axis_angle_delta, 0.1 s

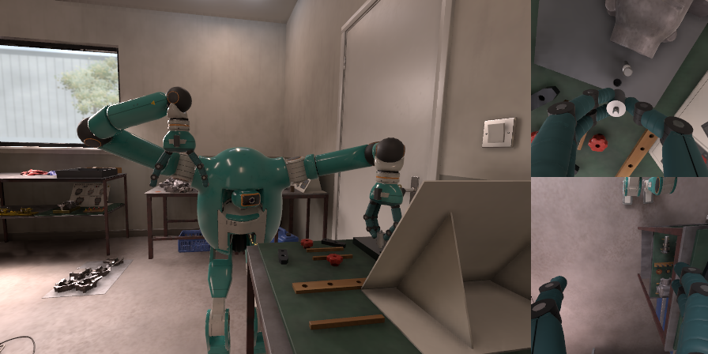R 369 -199 1084, 0 0 -100, 0 100 0, 126, tips 0 -75 146, 12 74 147, -12 74 147. L 503 371 950, 0 -2 -100, 94 33 0, 12, tips 0 14 145, 12 -14 146, -12 -17 146. Base. Camera 1124 -63 1178, -98 15 -10, 15 99 2

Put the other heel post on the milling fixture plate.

right position: 0.0 0.0 0.0; rotation: -0.71 0.70 -0.06 0.1
left position: -0.4 0.8 -0.1; rotation: 0.37 0.61 0.70 0.8; gripper: 0.0; thumb: 0.0 -0.9 -0.4; index: 0.0 0.6 -0.2; middle: 0.0 0.8 -0.3
base: 0.0 0.0 0.0
